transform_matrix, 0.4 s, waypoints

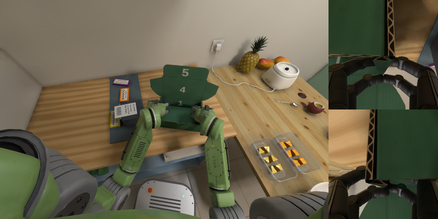R 528 -134 59, 74 0 -67, 0 100 0, 5, tips 19 -12 132, 18 10 130, -18 11 133, -18 2 121. L 531 98 64, 75 0 -66, 0 100 0, 6, tips 19 9 131, 18 -14 129, -18 -5 131, -18 6 131. Base. Head 8 56. Camera 102 10 663, 56 8 -83, 14 -99 0
right matrix: -0.668 -0.004 0.744 0.528 -0.001 1.000 0.005 -0.134 -0.744 0.002 -0.668 0.059; gripper: 0.005; thumb: 0.019 -0.012 0.132; index: 0.018 0.010 0.130; middle: -0.018 0.011 0.133; ring: -0.018 0.002 0.121
left matrix: -0.665 -0.003 0.747 0.531 -0.002 1.000 0.003 0.098 -0.747 0.001 -0.665 0.064; gripper: 0.006; thumb: 0.019 0.009 0.131; index: 0.018 -0.014 0.129; middle: -0.018 -0.005 0.131; ring: -0.018 0.006 0.131
base: 0.000 0.000 0.000
head: 0.139 0.974

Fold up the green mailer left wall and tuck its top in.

right matrix: -0.669 -0.003 0.743 0.529 0.000 1.000 0.004 -0.133 -0.743 0.003 -0.669 0.059; gripper: 0.013; thumb: 0.019 -0.017 0.131; index: 0.018 0.015 0.130; middle: -0.018 0.017 0.132; ring: -0.018 -0.006 0.123
left matrix: -0.667 -0.003 0.745 0.531 -0.002 1.000 0.003 0.099 -0.745 0.001 -0.667 0.064; gripper: 0.014; thumb: 0.019 0.014 0.131; index: 0.018 -0.019 0.130; middle: -0.018 -0.013 0.131; ring: -0.018 0.013 0.131
